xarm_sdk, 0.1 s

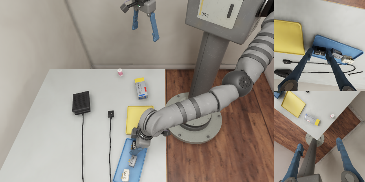R 354 -217 1109, 0 0 -100, -8 -100 0, 124. L 737 16 835, 21 -29 -94, 80 60 0, 51. Camera 907 273 1646, -40 -44 -80, -65 75 -9
right.set_servo_cartesian([354.4, -217.4, 1109.4, 180.0, 0.0, -4.5])
right.set_gripper_position(850)
left.set_servo_cartesian([737.1, 15.9, 835.5, -179.9, 20.8, 126.6])
left.set_gripper_position(347)

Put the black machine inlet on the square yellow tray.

right.set_servo_cartesian([354.4, -217.5, 1109.4, 180.0, 0.0, -4.5])
left.set_servo_cartesian([737.0, 15.8, 830.4, -180.0, 20.7, 126.5])
